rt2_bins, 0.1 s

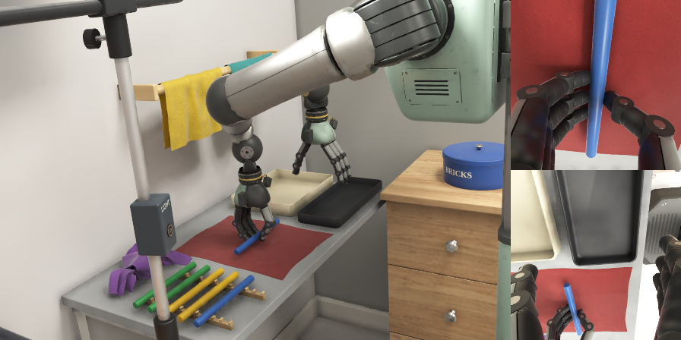R 463 -206 896, 1 0 -100, -100 0 -1, 126, tips 0 -75 145, 23 74 147, 0 74 147, -23 74 147. L 540 12 789, 0 -1 -100, -100 -2 0, 11, tips 0 16 145, 23 -13 146, 0 -13 146, -23 -13 147. Base. Camera -245 1092 1393, 55 -78 -31, -83 -55 -9

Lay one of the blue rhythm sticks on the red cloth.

0 128 128 128 128 128 128 0 128 128 128 128 128 128 128 128 128 128 128 128 128 128 128 128 128 128 255 128 128 128 128 128 128 128 128 128 128 128 128 128 128 128
